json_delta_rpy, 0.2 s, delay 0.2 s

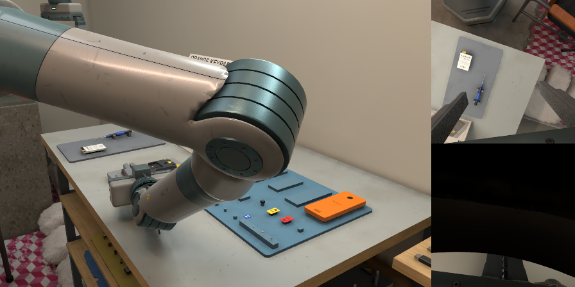R 435 -224 49, 60 79 -10, -80 60 0, 3. L 612 166 259, 0 0 -100, 0 100 0, 128. Base. Camera -183 -811 402, 82 47 -33, 50 -87 0

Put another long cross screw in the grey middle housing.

{"right": {"position": {"x": 0.3, "y": -0.1, "z": -0.9}, "grip": 0.00}}
